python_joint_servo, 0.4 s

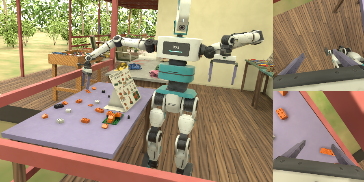R joints 50 97 -98 55 -52 50 -20, 196 -781 75, 9 -6 -99, -58 -82 0, 116. L joints -3 114 12 124 114 -83 36, 329 361 325, 0 0 -100, 0 -100 0, 128. Torso joints 398. Base. Camera 1879 439 618, -89 -38 -26, -41 91 7
right.servo_j([0.873, 1.693, -1.712, 0.968, -0.900, 0.867, -0.344])
right.gripper.move(0.116)
left.servo_j([-0.056, 1.985, 0.211, 2.170, 1.997, -1.456, 0.630])
left.gripper.move(0.128)
torso.move(0.398)
base.move(0.000, 0.000, 0.000)

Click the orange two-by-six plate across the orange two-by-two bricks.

right.servo_j([0.854, 1.701, -1.988, 0.861, -0.494, 0.792, -0.618])
left.servo_j([-0.059, 1.988, 0.214, 2.167, 1.998, -1.456, 0.629])
